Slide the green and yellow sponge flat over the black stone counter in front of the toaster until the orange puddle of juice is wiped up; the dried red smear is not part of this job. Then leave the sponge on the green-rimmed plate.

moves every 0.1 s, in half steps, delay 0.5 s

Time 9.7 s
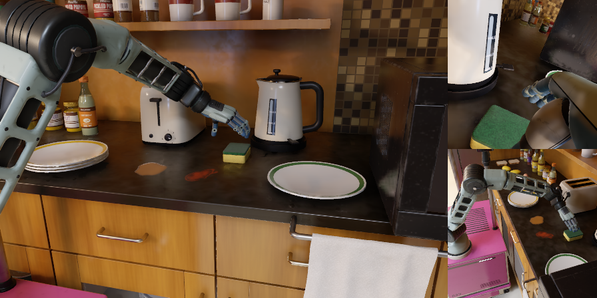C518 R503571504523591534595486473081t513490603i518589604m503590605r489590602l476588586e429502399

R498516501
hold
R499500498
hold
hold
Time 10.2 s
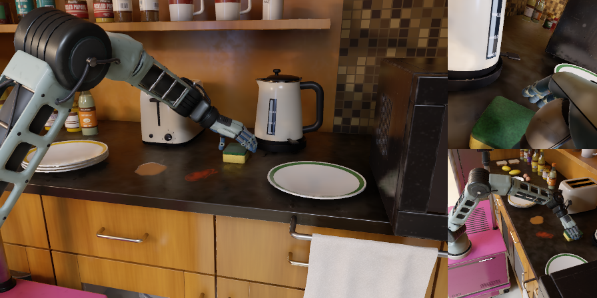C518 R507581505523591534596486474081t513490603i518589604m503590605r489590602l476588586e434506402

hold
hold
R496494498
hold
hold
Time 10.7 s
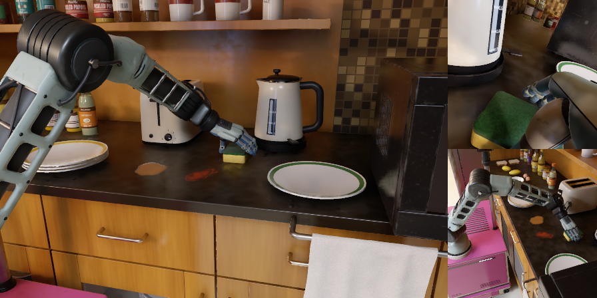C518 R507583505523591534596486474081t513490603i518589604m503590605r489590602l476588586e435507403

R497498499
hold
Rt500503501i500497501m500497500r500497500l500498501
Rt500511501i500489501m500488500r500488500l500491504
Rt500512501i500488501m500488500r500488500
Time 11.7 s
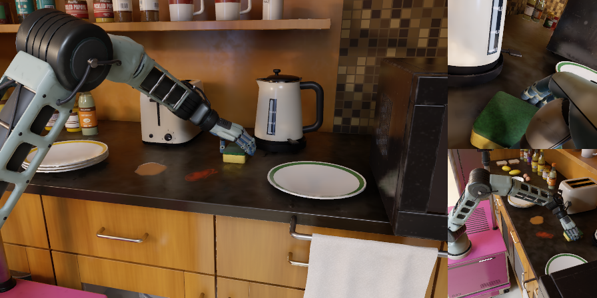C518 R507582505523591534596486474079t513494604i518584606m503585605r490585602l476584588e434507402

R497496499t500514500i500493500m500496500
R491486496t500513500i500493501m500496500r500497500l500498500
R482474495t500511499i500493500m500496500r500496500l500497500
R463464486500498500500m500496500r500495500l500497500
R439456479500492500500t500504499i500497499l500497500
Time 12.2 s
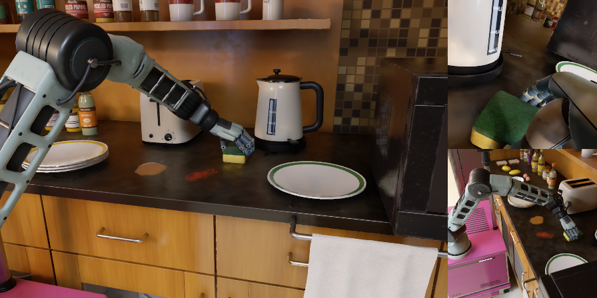C518 R507582505523591534596486474065t513501605i518578606m503579605r490576602l477577591e434507402

R418458472500490500500i500497500m500496500r500493500l500495500
R403466467500488500500t499503499m500496500r500493500l500494500
R398476466500486500500t499503500i500497500
R396482464500488500500t499503500
R394488463500488500500t499503500i500499500r500497500
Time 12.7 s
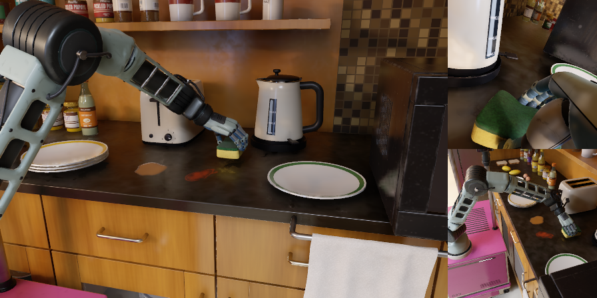C518 R501577503522591535596486475049t514511605i518571606m503573605r489573602l477573591e431504400

R396494464500488500500t499503500
R394500463498486501500
R394504463498486501500t499503500
R395508465500488500500
R399512465500488500500
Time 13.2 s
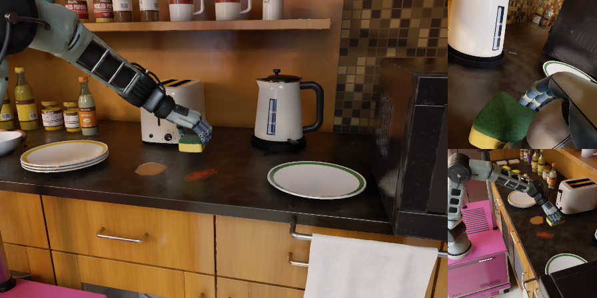C518 R475570494518591537598486486051t514506605i518570606m503570605r489568602l477568591e412492388

R406516467498488501500
R415518471498492501500t499504500
R440518481
R462516489
R481512493
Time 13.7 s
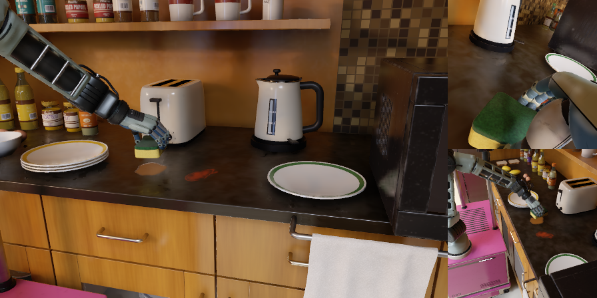C518 R447571484514591539599486498053t513505605i518570606m503570605r489567603l477568591e391486376

hold
hold
Rt499504500
hold
hold
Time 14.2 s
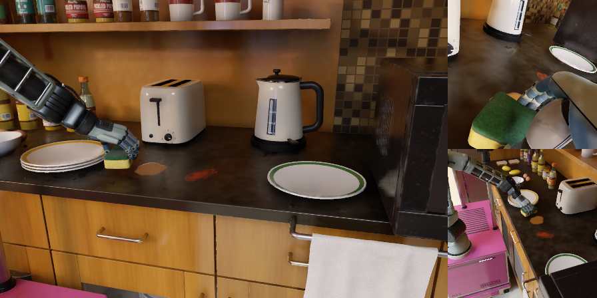C518 R430576479512591539599486503053t513504605i518570606m503570605r489567603l477568591e380484370

hold
R499500503
hold
hold
hold
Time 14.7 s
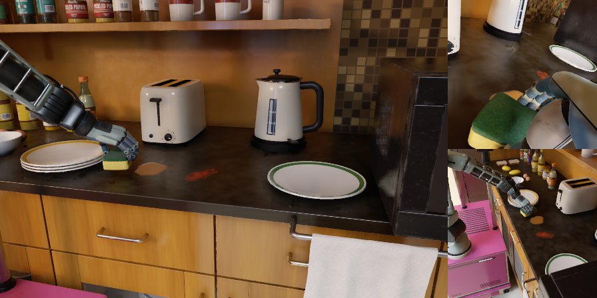C518 R430577478512591539599486503054t513504605i518570606m503570605r489567603l477568591e380484369

R502510499
R507524500
R514530500
R521528499
R535516499
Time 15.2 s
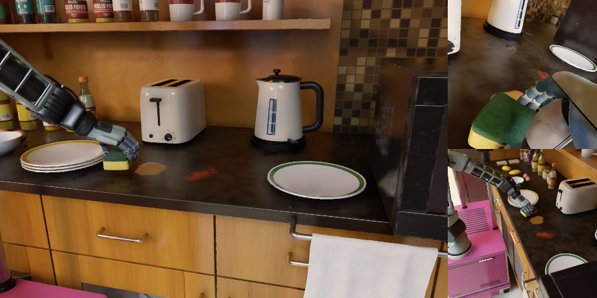C518 R430577479512591539599486503054t513504605i518570606m503570605r489567603l477568591e381484370

R548504500
R557500500m500501500
R557500500
R558500498
R558500501
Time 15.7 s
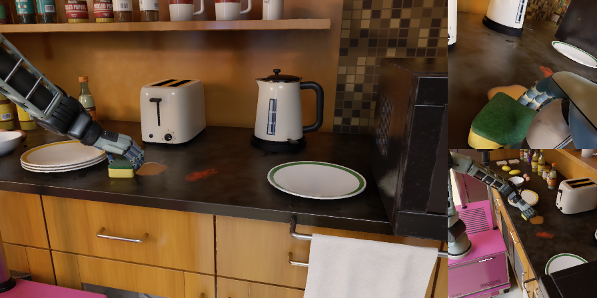C518 R433583479511591539599486503054t513504605i518570606m503570605r489567603l477568591e385485373

R550500508
R539500516
R523498528
R509498537
R491500539
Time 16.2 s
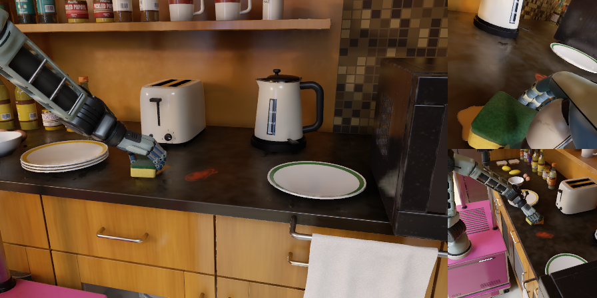C518 R449583479511591539599486503054t513503605i518570606m503570605r489567603l477567591e391486375

R477500534
R462500522
R450500511
R444498502i500499500
R442498502m500499500
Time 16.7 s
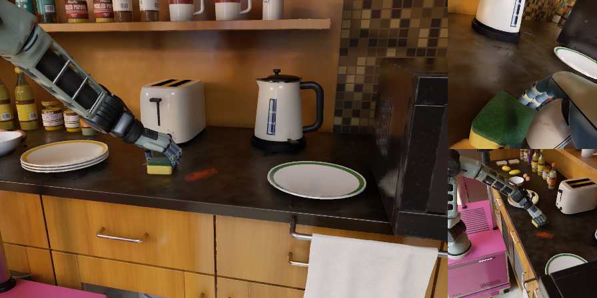C518 R457583485511591539599486503054t513503605i517570606m503570605r489567603l477568591e399487379

R448486500
R460472500
R468450499
R477434501
R486440500
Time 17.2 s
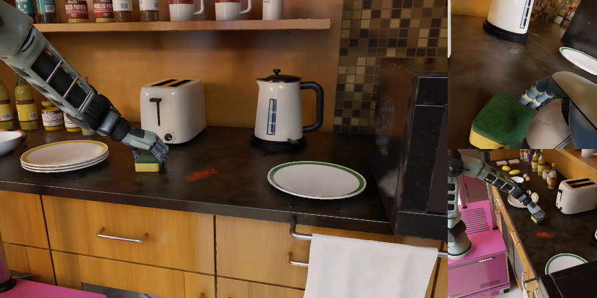C518 R446583489512591539599486503055t513504605i518571606m503571605r489567603l477568591e399488382

R493460500
R496480500
R497492499
hold
hold
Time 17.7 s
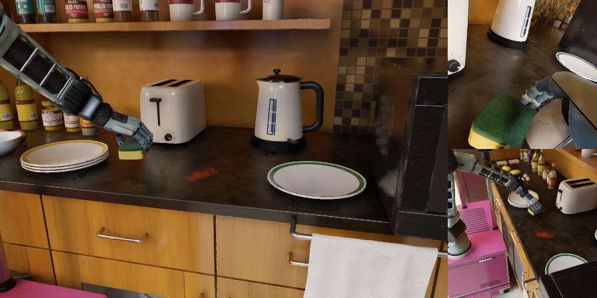C518 R437572489512591539599486503054t513504605i517571606m503570606r489567603l477568591e391486377

R512494497
R528490492
R551486484
R571484478
R587484473
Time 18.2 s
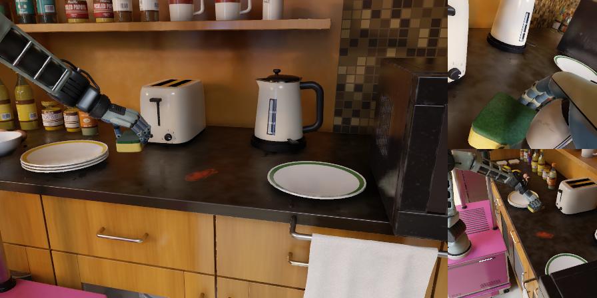C518 R436568489511591539599486503054t513504605i517571606m503570606r489567603l477568591e388485375

R598486471
R603490468
R606492468
R606492468
R606494468
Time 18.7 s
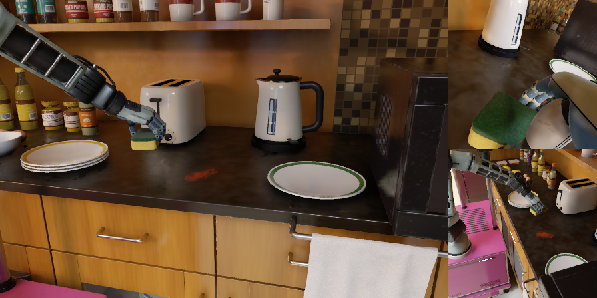C518 R450565485511591539599486503054t513504605i517571606m503570606r489567603l477568591e388485373

R603498468
R604498467
R604500469
R606502468e564514497
R606504468
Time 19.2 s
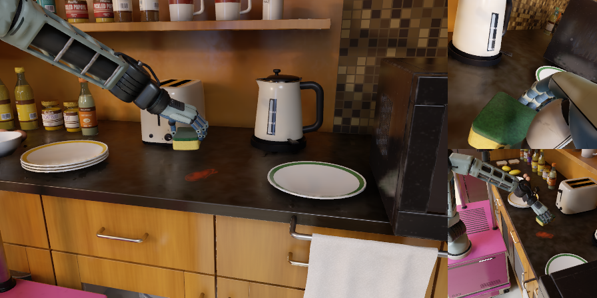C518 R478563477511591539599486503054t513504605i517571606m503570606r489567603l477568591e394486373

R603504468
R604508469
R606514468
R604518469
R599522470
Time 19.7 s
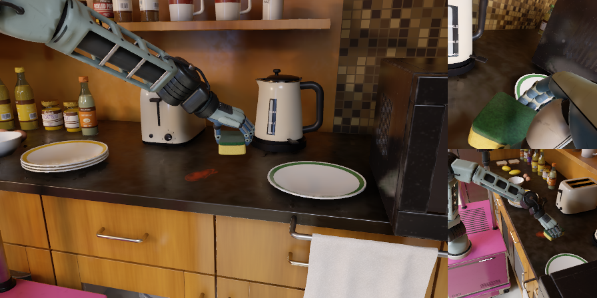C518 R507564468511591539599486503054t513504605i517571606m503570606r489567603l477568591e409489374

R590528471e575538488
R577534475e566536489
R558538482
R537538491
R520530494
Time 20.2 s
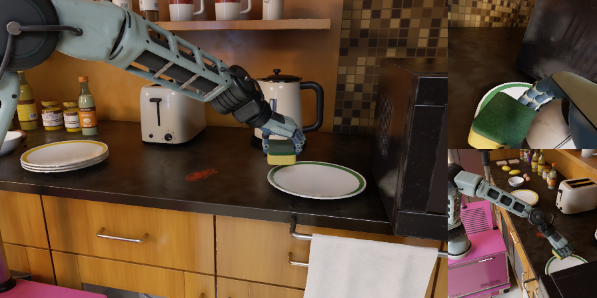C518 R535568460511591539599487503054t513504605i517571606m503570606r489567603l477568591e428495372

R507522496
R501512497
hold
hold
hold
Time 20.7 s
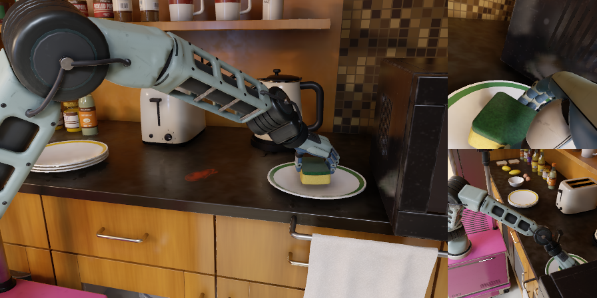C518 R552578455511591539599486503054t513504605i517571606m503570606r489567603l477568591e444504370

hold
hold
hold
R496496500
hold
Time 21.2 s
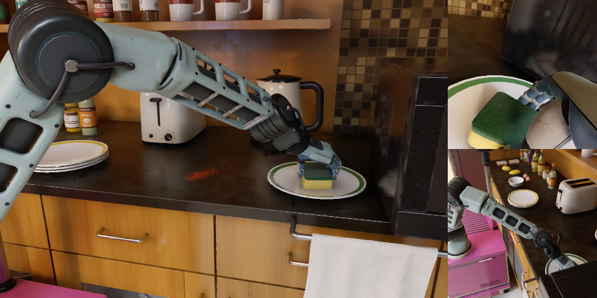C518 R553581454511591539599486503054t513504605i517571606m503570606r489567603l477568591e445505371

hold
hold
Rt499503500i500501500m500502500r501500500l500501500
Rt499496501i500508501m500509501r500509501l500506500
Rt499488500i500514500m500516500r500518500l500516496
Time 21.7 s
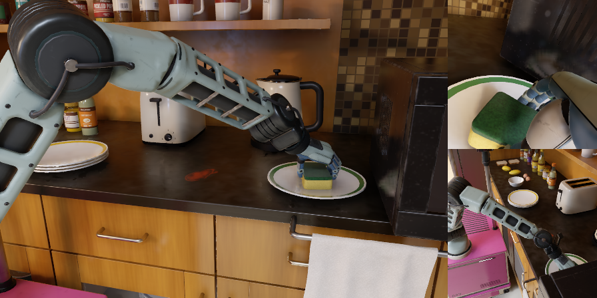C518 R553581454511591539599486503054t513504605i517571606m503570606r489567603l477568591e445505372

Rt500487498i500515498m500517499r500520499l500517495
Ri500510498m500511499l500512495
hold
Rl500501499
hold
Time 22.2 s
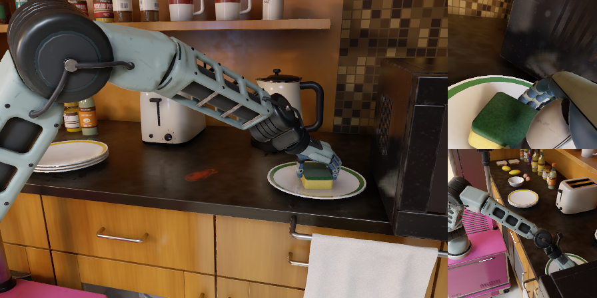C518 R553581454511591539599486503063t513500605i518576606m503576606r489573603l477572591e445505372

hold
hold
hold
hold
R498490501
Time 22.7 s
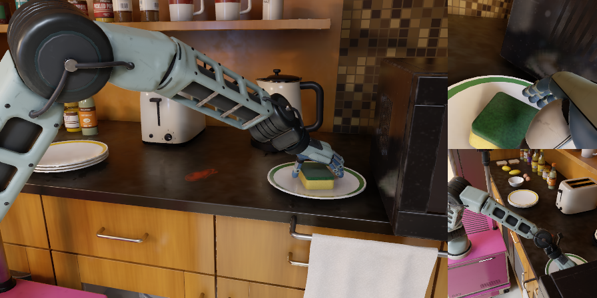C518 R553581454511591539599486503081t513489603i518589604m503590605r489590602l477585587e445505372

R497476499
R492454495
R486432492
R473416487
R460408478
